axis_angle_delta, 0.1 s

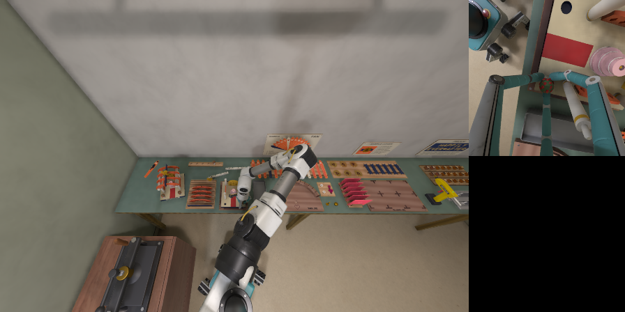R 178 -442 35, 1 4 -100, 25 -97 -4, 12, tips 0 -12 198, 10 6 198, -12 6 197. Base. Head -59 53. Camera 16 -76 1150, 31 -51 -80, -86 -51 0

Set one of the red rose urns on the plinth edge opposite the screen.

position: 0.0 0.0 0.0; gripper: 1.3; thumb: 0.0 -0.1 0.0; index: 0.1 0.1 0.0; middle: -0.1 0.1 0.0
base: 0.0 0.0 0.0
head: 0.1 0.0
